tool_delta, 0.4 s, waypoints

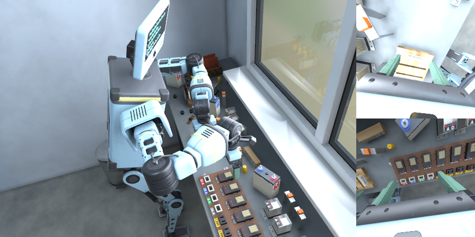R 76 909 724, 0 100 0, 22 0 -97, 110. L -13 1025 1011, 0 100 0, -97 0 -24, 76. Base. Camera 1113, -10 65 75, 99 15 0

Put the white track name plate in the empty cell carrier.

R500500500 L499500545500500502500 B500500500
